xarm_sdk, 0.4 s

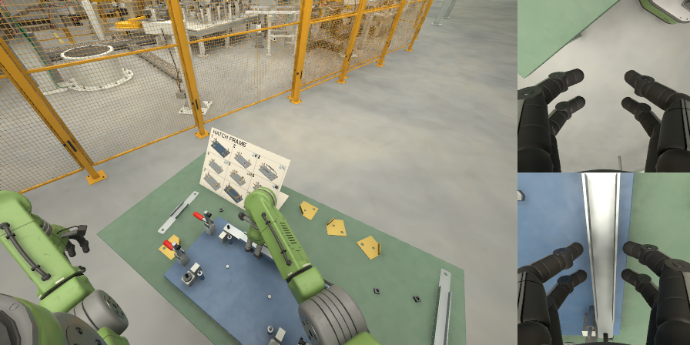R 477 22 941, -2 -1 -100, 87 -49 -1, 44, tips 19 -30 146, 18 30 146, -18 30 146, -18 -30 146. L 337 552 1059, 0 -1 -100, -91 -41 0, 45, tips 18 31 146, 18 -30 146, -18 -31 146, -18 31 146. Base. Camera 115 8 1675, 71 4 -70, 6 -100 0
right.set_servo_cartesian([476.6, 22.0, 940.7, -179.4, 0.9, 60.4])
right.set_gripper_position(297)
right.move_thumb(18.7, -30.4, 146.1)
right.move_index(18.4, 29.7, 146.4)
right.move_middle(-18.4, 29.8, 146.1)
right.move_ring(-18.4, -29.8, 146.2)
left.set_servo_cartesian([336.7, 552.2, 1059.3, 179.8, -0.3, -65.9])
left.set_gripper_position(304)
left.move_thumb(18.3, 30.6, 146.4)
left.move_index(18.4, -30.4, 146.3)
left.move_middle(-18.4, -30.9, 146.3)
left.move_ring(-18.4, 31.1, 146.5)
base.move(0.0, 0.0, 0.0)

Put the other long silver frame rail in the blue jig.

right.set_servo_cartesian([469.0, -35.1, 980.0, -179.3, 0.9, 60.3])
right.set_gripper_position(305)
right.move_thumb(18.7, -30.1, 146.1)
right.move_index(18.4, 30.3, 146.5)
right.move_middle(-18.4, 31.3, 146.1)
right.move_ring(-18.4, -31.2, 146.2)
left.set_servo_cartesian([336.5, 552.2, 1059.4, 179.8, -0.3, -65.9])
left.set_gripper_position(306)
left.move_thumb(18.3, 30.8, 146.4)
left.move_index(18.4, -30.1, 146.2)
left.move_middle(-18.4, -31.1, 146.3)
left.move_ring(-18.4, 30.9, 146.5)
base.move(-0.1, 0.0, 0.0)
